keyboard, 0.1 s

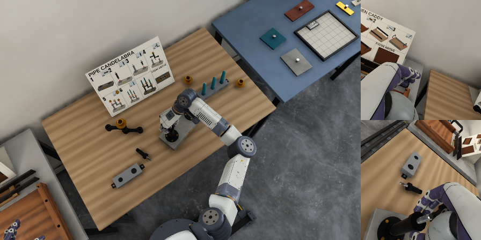R -69 1264 439, 0 100 0, -84 0 -54, 25, tips 13 26 124, 24 67 125, 6 65 124, -10 40 64, -21 39 58. L -582 1086 -27, 39 52 76, 89 0 -45, 96, tips 15 12 123, 21 -106 124, 4 -106 125, -13 -107 122, -28 -104 102. Base. Camera 1435, -2 93 35, 100 2 0

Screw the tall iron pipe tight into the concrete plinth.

R> e12 x15 index 0 -1 0 middle 0 -1 0 ring 0 0 -1
